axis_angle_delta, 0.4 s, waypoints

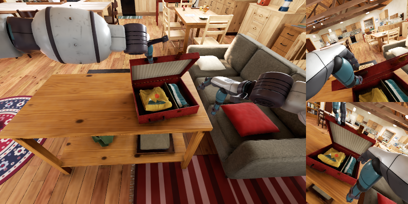R 643 -258 1023, 22 20 -96, 94 21 26, 119, tips 22 -14 152, 30 130 154, 6 130 155. L 838 15 1141, 40 -21 -89, -91 -21 -36, 34, tips 21 -31 153, 30 -85 155, 6 -86 155. Base. Head 0 45. Camera 195 0 1450, 71 0 -71, 0 -100 0

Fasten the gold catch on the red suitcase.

right thumb: 0.0 0.0 0.0; index: 0.0 -0.1 0.1; middle: 0.0 0.0 0.0
left position: -1.4 -0.3 -1.1; rotation: 0.00 -1.00 0.00 1.0; gripper: 3.3; thumb: 0.0 -0.1 0.0; index: 0.0 0.1 0.0; middle: 0.0 0.1 0.0
